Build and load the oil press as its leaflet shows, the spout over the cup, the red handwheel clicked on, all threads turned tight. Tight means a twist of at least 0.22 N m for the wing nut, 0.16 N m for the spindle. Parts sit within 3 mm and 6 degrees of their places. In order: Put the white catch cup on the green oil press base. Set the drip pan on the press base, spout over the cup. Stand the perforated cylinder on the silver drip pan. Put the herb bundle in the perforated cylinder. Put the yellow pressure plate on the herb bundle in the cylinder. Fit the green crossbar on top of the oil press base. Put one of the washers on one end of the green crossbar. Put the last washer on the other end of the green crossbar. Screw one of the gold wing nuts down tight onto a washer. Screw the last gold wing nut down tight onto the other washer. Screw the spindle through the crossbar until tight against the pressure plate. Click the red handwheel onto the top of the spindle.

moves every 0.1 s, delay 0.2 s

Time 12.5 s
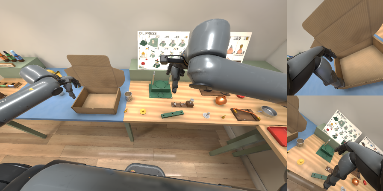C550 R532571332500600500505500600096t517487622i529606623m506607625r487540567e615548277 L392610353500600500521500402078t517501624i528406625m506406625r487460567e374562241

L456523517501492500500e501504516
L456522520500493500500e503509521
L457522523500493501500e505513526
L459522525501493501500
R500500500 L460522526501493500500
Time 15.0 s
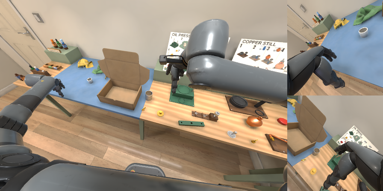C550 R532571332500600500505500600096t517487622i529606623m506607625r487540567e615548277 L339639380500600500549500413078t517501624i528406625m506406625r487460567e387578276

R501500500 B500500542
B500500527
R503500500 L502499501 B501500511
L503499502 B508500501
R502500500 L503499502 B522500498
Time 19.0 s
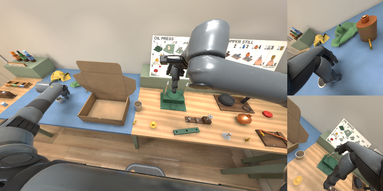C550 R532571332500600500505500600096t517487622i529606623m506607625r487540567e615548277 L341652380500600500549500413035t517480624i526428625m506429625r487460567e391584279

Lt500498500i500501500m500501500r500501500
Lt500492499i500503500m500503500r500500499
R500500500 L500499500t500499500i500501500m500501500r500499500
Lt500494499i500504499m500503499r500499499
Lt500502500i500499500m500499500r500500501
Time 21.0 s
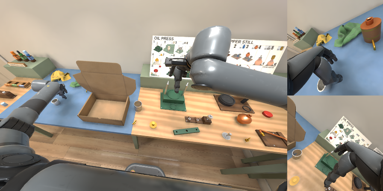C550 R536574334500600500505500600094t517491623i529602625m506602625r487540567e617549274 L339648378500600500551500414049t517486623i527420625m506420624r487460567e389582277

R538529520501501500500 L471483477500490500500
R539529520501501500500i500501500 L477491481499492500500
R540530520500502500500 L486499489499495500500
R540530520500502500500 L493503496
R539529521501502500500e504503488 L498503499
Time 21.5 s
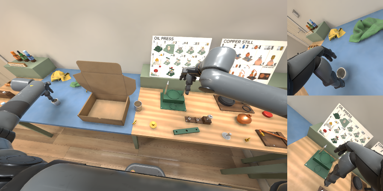C550 R558591346500600500508500600092t517493624i529601625m506601625r487540567e624553261 L324638367500600500565500424078t517501623i528406625m506406624r487460567e383577270

R538528520501502500500e502503493
R534525518e501505496
R529522515500501500500
R521516510
R512509507
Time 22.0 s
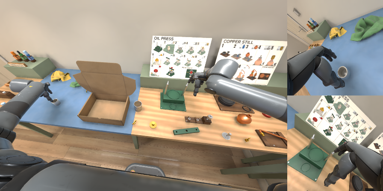C550 R578606356500600500511500599093t517492623i529601625m506601625r487540567e626555255 L323639366500600500565500424078t517501623i528406625m506406624r487460567e383577270

R505504503501501499500 L499500499
hold
hold
R500499500
L501501500500499500500t500496500i500503500m500503500
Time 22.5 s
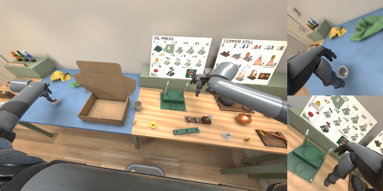C550 R583609359500600500512500599093t517492623i529601625m506601625r487540567e626557255 L323639366500600500565500424078t517501623i528406625m506406624r487460567e383577270

L501506500t500490500i499509500m500509500
L501513500t500487500i499512500m500512500
L501522500t500487500i499512500m500512500
R500500500 L502527501t500488500i499512500m500512500
L502524501501500500500t500490500i499512500m500512500
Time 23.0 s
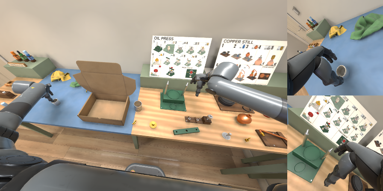C550 R583609359500600500512500599093t517492623i529601625m506601625r487540567e626557255 L323643366500600499566500425057t517490623i527416625m506416624r487460567e383579270

L501516500t500491500i500505500m500507500
L500508500t500504500i500505500m500501500
Lt500497499i500502499m500502499r500500499
Lt501491498i500505499m500505498r500500497
L499501499t501484497i500505499m500507498
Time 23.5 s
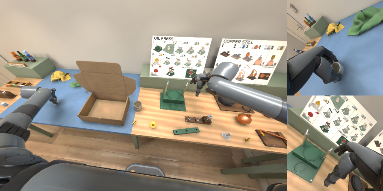C550 R583609359500600500512500599093t517492623i529601625m506601625r487540567e625557255 L324651366500600501566500425039t517483624i526428625m506426625r487460567e387583274

Lr500500497
Lt501484498i499507499m500508499r500500497
Lt501485498r500500497
Lr500500497
Lt501485497m500508498r500500497
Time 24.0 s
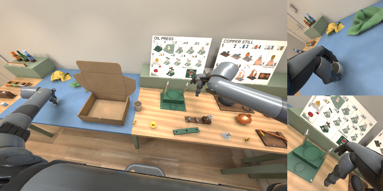C550 R583609359500600500512500599093t517492623i529601625m506601625r487540567e626557255 L324652366500600500566500425036t517480623i526428624m506427624r487460563e387583273

hold
Lr500499498
hold
hold
L501496499r500499499
L503491498500501500500
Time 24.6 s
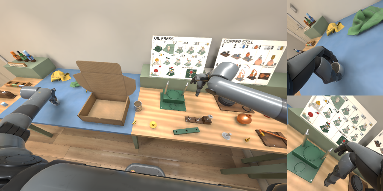C550 R583609359500600500512500599093t517492623i529601625m506601625r487540567e626557255 L324652366500600500566500425036t517480623i526429625m506427625r487459558e387583273

L510482496500503500500e486489480
L519476493500505500500
L530472489500508500500
L539471486500511499500
L546474484500512499500
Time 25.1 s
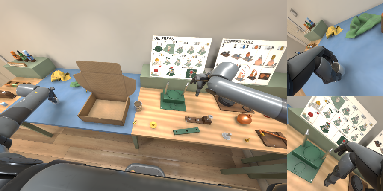C550 R583609359500600500512500599093t517492623i529601625m506601625r487540567e626557255 L330644364499600500562500421036t517480623i526429625m506427625r487458557e382579265

L550478484500513499500
L551481485500514499500
L552484485500515499500
L553486485499515499500
L554486486499514499500
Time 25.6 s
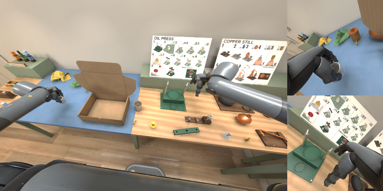C550 R583609359500600500512500599093t517492623i529601625m506601625r487540567e626557255 L352632356499600501544501410036t517480623i526429625m506427625r487458557e375567246

L554486487500514499500
L553487488500515499500e499491488
L553489489500515500500
L554492490500515500500
L555496491499515499500
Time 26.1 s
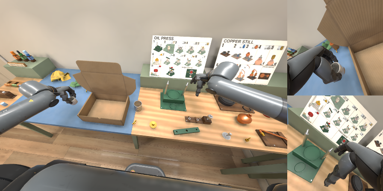C550 R583609359500600500512500599093t517492623i529601625m506601625r487540567e626557255 L381625349500600500518500402036t517480623i526429625m506427625r487458557e374561236

L555498491499515499500
L556499492500515499500e499493509
L556500494500515499500e499491516
L556500495500515500500e499490521
Re500500500 L556500496500516500500e500493526
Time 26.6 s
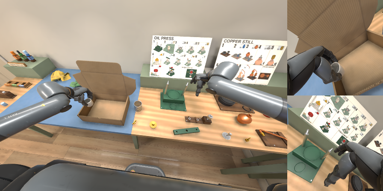C550 R583609359500600500512500599093t517492623i529601625m506601625r487540567e626557255 L414623343500600500487500401036t517480623i526429625m506427625r487458557e373560237

L556499497500516499500
L556499497500515499500
L556499498500515499500
L557499500500515499500
L557500501500515499500
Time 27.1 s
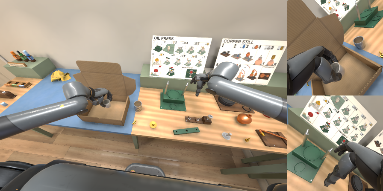C550 R583609359500600500512500599093t517492623i529601625m506601625r487540567e626556255 L442623341499600500462500407036t517480623i526429625m506427625r487458557e374558252

L557500501500515499500
L556502502500515500500
L556503503500515500500
L556505504500515499500
L555508504500515499500
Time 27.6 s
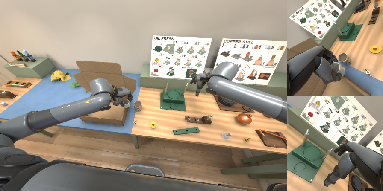C550 R583609359500600500512500599093t517492623i529601625m506601625r487540567e626556255 L476624342499600499436499423036t517480623i526429625m506427625r487458557e383577271

L554509505501515499500
L554509507501515499500
L554509508500514499500
L554509508500514500500
L554509509501514500500
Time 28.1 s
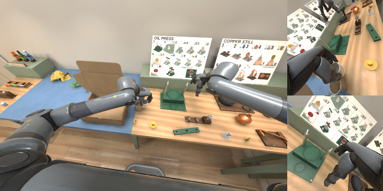C550 R583609359500600500512500599093t517492623i529601625m506601625r487540567e626556255 L506628345500600500417499445036t517480623i526429625m506427625r487458557e403589290

L553509511501514499500
L553510512500514499500
L552512513500514499500
L552513513500513499500
L549515513500512499500
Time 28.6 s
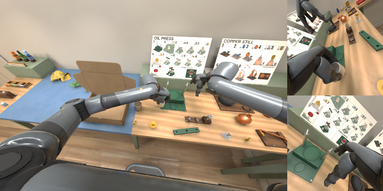C550 R583609359500600500512500599093t517492623i529601625m506601625r487540567e626556255 L535634350499600500405499470036t517480623i526429625m506427625r487458557e429590305

L541516512501510499500
L532516511501508498500
L519513507500505498500
L509510504500502499500
hold
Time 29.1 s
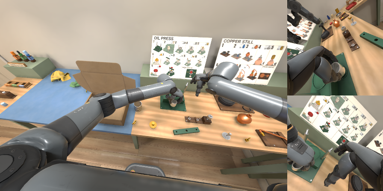C550 R583609359500600500512500599093t517492623i529601625m506601625r487540567e625556255 L558642356499600500401499490036t517480623i526429625m506427625r487458557e457586309

hold
L499500501
hold
hold
L501502500
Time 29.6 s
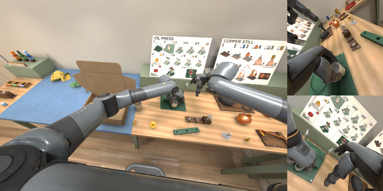C550 R583609359500600500512500599093t517492623i529601625m506601625r487540567e626556255 L559644357500600500400500491036t517480623i526429625m506427625r487458557e461586309

L501505501
L500510502
L500513502
L500512501
L500508500
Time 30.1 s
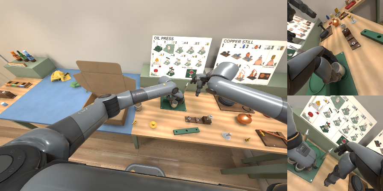C550 R583609359500600500512500599093t517492623i529601625m506601625r487540567e626556255 L559647358500600500400500490036t517480623i526429625m506427625r487458557e462586308

hold
hold
hold
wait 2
L499500500
hold
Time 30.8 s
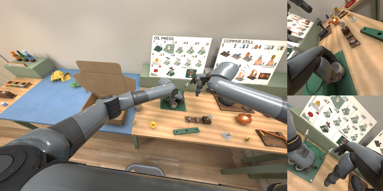C550 R583609359500600500512500599093t517492623i529601625m506601625r487540567e626556255 L559650358500600500400500491036t517480623i526429625m506427625r487458557e464587307

hold
L499500500
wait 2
Lt500492499i500503500m500505499
Lt500501500i500501500m500501500
Li500499500m500499500
Lt500501500i500498500m500498500
Lt500501500i500497500m500497500
Lt500502500i500497500m500497500
L500500500t500508500i501491500m500492500r500501503
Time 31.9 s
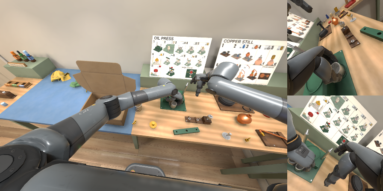C550 R583609359500600500512500599093t517492623i529601625m506601625r487540567e626556255 L559650358500600500400500491040t517483624i526427625m506425625r487458557e463587307

Lt500512500i501487500m500488500r500501505
Lt500516500i502483500m500484500r500501505
Lt500517500i502483500m500483500r500501506
L500500500t500517499i501486500m500483500
Lt501513498i501490499m500486499r500500503
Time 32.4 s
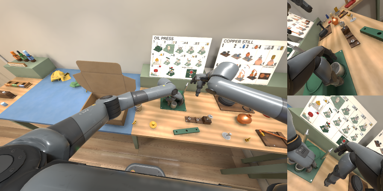C550 R583609359500600500512500599093t517492623i529601625m506601625r487540567e626556255 L559650358500600500400500491071t517497624i528410625m506409625r487459562e463587307

Li501493498m500491499
Lm500494499r500500501
Lm500495499
hold
L500499500
L500498500
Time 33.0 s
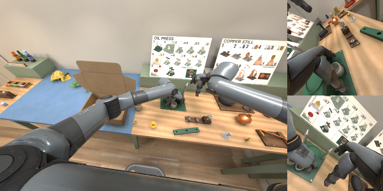C550 R583609359500600500512500599093t517492623i529601625m506601625r487540567e626556255 L559650358500600500400500491096t517513622i529398625m506392625r487460566e464587307

L499494500
L496487499m500499500
L488481495500499500500m500501500
L477478491500498500500m500502500e463500505
L466479486500497500500e453502503
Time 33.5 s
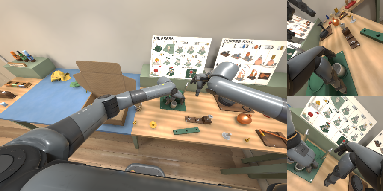C550 R583609359500600500512500599093t517492623i529601625m506601625r487540567e625556255 L558646357500600500400500490096t517513622i529398625m506390624r487460566e461587308

L456483483499496500500m500502500e446504497
L451487482499496500500
L449488482499496500500
R497500500 L448489483499496500500
R492498499500501500500 L448489484499496500500
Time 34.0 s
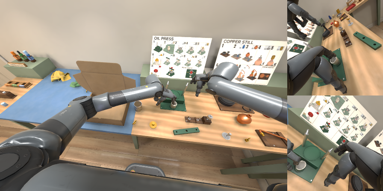C550 R583610359500600500512500599093t517492623i529601625m506601625r487540567e626557255 L537637349500600501401500484096t517513622i529398625m506393624r487460566e436589307

R482498498500503500500 L447489486499496501500
R471500498500505500500 L447489487499495501500
R461504498500507500500 L446489489499495500500
R453508498500509500500 L445489490499496500500
R448511497500509500500 L445489492499496500500
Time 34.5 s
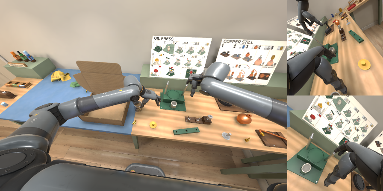C550 R573609358500600500517500598093t517492623i529601625m506601625r487540567e624559259 L508631341500600500403500475096t517513622i529398625m506393624r487460566e408587297

R447512497500509500500e475522534 L445489493499495500500
R449512497500509500500e472518534 L446488495500495501500
R449513496500509500500 L446488496500496501500
R449513496500509500500 L446489497499496500500e474453468
R449513497500509500500 L445489499499495500500
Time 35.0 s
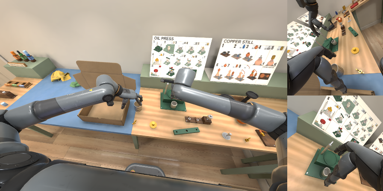C550 R549615357500600500532500595093t517492623i529601625m506601625r487540567e612571276 L482625337500600501405500468096t517513622i529398625m506393624r487460566e386573279

R448513497500509500500 L445489500499495500500
R448513496500509500500e454513525 L445489501499496500500
R449512497500509500500e452511521 L445489503500496501500
R449513497500509500500e450510517 L446488504500495501500
R450513497500508501500e450508513 L450489504499495500500
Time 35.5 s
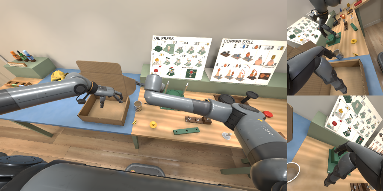C550 R518622355500600500550500587093t517492623i529601625m506601625r487540567e590581291 L449618337501600500408501460096t517513622i529398625m506393624r487460566e376545262

R454511498500507501500e453505510 L455490504499496500500
R461510498500505500500e461503506 L465492503
R471510499e471499504 L477494502500498500500
R482509499e484495504 L488497501
R492507500e494493504
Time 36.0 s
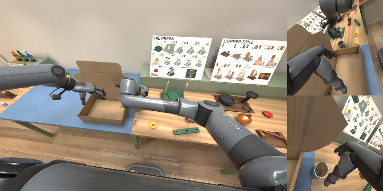C550 R493628353500600500561500579093t517492623i529601625m506601625r487540567e564584298 L426613339500600500411500454096t517513622i529398625m506393624r487460566e381523256

R498505500e498495503
R500502501500501501500
L500500500
R500500499500500500500 L499500499
hold
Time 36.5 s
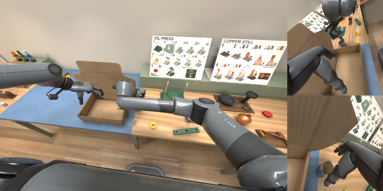C550 R490632353500600500561500579093t517492623i529601625m506601625r487540567e559582299 L424613339500600500412500453096t517513622i529398625m506393624r487460566e382522256

R500500500
R500503500t500506500i499494500m500494500e501497501
R500509500t500512500i499489500m500489500e503494502
R501518499t500512500i499489500m500488500e501496502
R502526499t500510500i499490500m500488500e499503499
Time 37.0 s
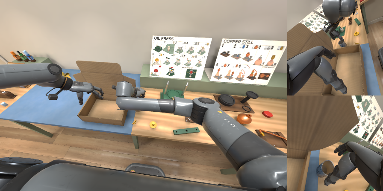C550 R489633353500600500561500579085t517496624i528597625m506598625r487540567e559582299 L423613339500600500412500453096t517513622i529398625m506393624r487460566e382522256

R501526499t500511500i499489500m500488500
R501521499t500511500i499489500m500489500
R500514499t500502500i500501500m500499500
R501506500t500505500i500501500m500500499r500500499 L501500501
Rt501512499i500498500m500497499r500500497 L501500501
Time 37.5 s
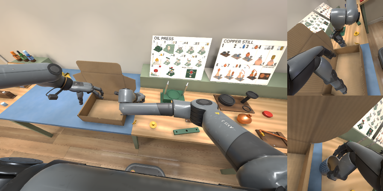C550 R490644353500600500561500579054t517511624i527581625m506581625r487540567e559583299 L423613339500600500412500453096t517513622i529398625m506393624r487460566e382522256

Rt501515499i500495500m500494499
R500500500i500495499r500500497
Rt500515498i499491499m500490499r500500497
Rr500500497
Rr500500497
Rr500500497
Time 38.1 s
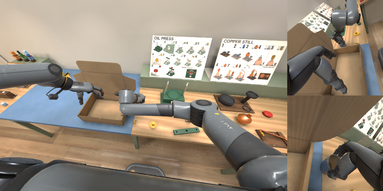C550 R490645353500600500561500579052t517514624i527583625m506582624r487540563e558584298 L424613339500600500412500453096t517513622i529398625m506393624r487460566e382522256

hold
R500500500501500500500t501516498r500501498
hold
hold
R501496499r500501499
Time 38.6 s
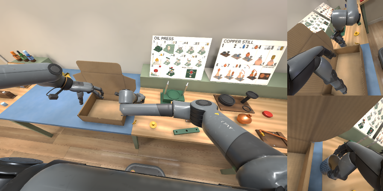C550 R490645353500600500561500579052t517513624i527582625m506581624r487541558e558584298 L424613339500600500412500453096t517513622i529398625m506393624r487460566e382522256

R503492499
R509487500500499500500
R517484500500497499500
R526481498500493500500 L506498499
R534478497500488500500e545485498 L513496499
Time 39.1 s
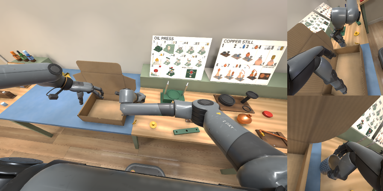C550 R492642353500600500561500580052t517513624i527582625m506581625r487542557e561583299 L424613339500600500412500453096t517513622i529398625m506393624r487460566e382522256

R540474497499483500500e554479494 L524493499500499501500
R542470497499480500500e557476488 L534491500500498500500
R542468496500478500500e558475481 L543489500500498500500
R542468496500477500500e555471476 L547488499500498500500
R542469496499478499500 L549488498500498500500
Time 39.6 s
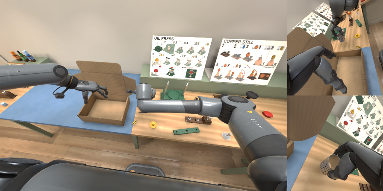C550 R510630352500600500539500592052t517513624i527582625m506581625r487542557e586575296 L433610339500600500412500452096t517513622i529398625m506393624r487460566e381523256

R541468496499478499500 L549487499500497500500e489552515
R541469497500477500500 L549486501500497499500e496550523
R541469497500478500500 L550487501500498499500
R539472497500480500500 L546489500501498500500
R534476497500483500500 L539490499501498500500
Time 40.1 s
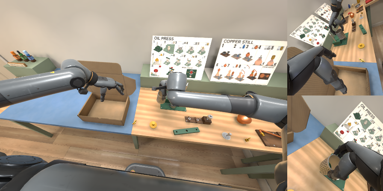C550 R533613349500600500496500600052t517513624i527582625m506581625r487542557e613558279 L459603339500600499415499448096t517513622i529398625m506393624r487460566e377546264

R524482498499488500500 L526493499
R513489499499493500500 L515496499500499500500
R505495500500496500500 L506498500
hold
hold
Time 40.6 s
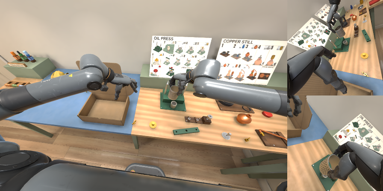C550 R547602348500600500469500595052t517513624i527582625m506581625r487542557e622546263 L477599339499600500416499445096t517513622i529398625m506393624r487460566e381560277

R500499500
hold
hold
R500500500 L500500500 B500500499
B500500494
B500500485
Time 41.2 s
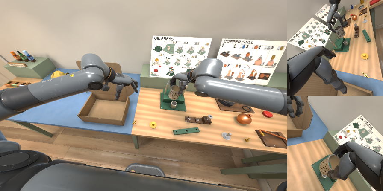C550 R548601348500600500468500595052t517513624i527582625m506581625r487542557e623546263 L478599339500600500416499445096t517513622i529398625m506393624r487460566e382560278

B500500475
R502500499500501500500 L502500500 B500500467
B500500461
B500500455
B500500449
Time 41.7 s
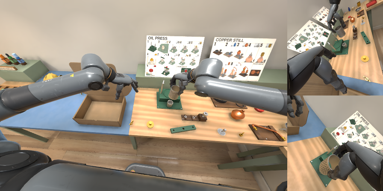C550 R548601348500600500469500595052t517513624i527582625m506581625r487542557e623546263 L478599339500600500416500445096t517513622i529398625m506393624r487460566e382560278

R501499499 L501499499500501500500 B500500443
B500500437
L501500500 B500500432
B500500427
B500500423
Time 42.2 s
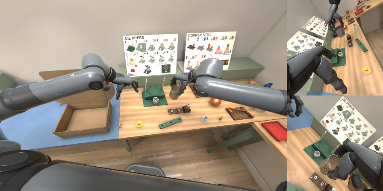C550 R549601348500600500469500595052t517513624i527582625m506581625r487542557e623546262 L478599339500600500416499446096t517513622i529398625m506393624r487460566e382560278

B500500420
B500500419
Rt502516498m500491498r500501499 B500500417
B500500416
B500500415
